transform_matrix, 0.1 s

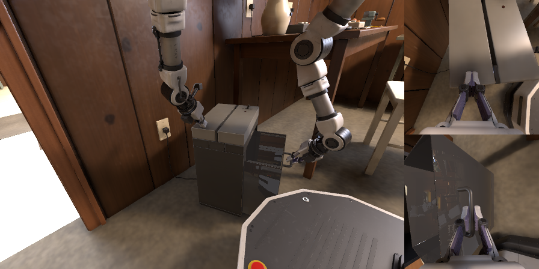R 295 -321 272, 62 -13 -77, -77 -31 -56, 9. L 565 -59 468, 16 -63 -76, -97 -25 0, 0. Camera 68 395 770, 66 -59 -46, -69 -72 -7
right matrix: 0.164 -0.767 0.621 0.295 -0.944 -0.305 -0.128 -0.321 0.287 -0.565 -0.774 0.272; gripper: 0.009
left matrix: 0.190 -0.969 0.160 0.565 -0.736 -0.248 -0.630 -0.059 0.650 0.002 -0.760 0.468; gripper: 0.000

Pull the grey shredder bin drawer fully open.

right matrix: 0.158 -0.774 0.613 0.286 -0.946 -0.297 -0.131 -0.323 0.283 -0.559 -0.779 0.271; gripper: 0.000
left matrix: 0.194 -0.968 0.158 0.564 -0.741 -0.250 -0.623 -0.059 0.642 0.004 -0.766 0.460
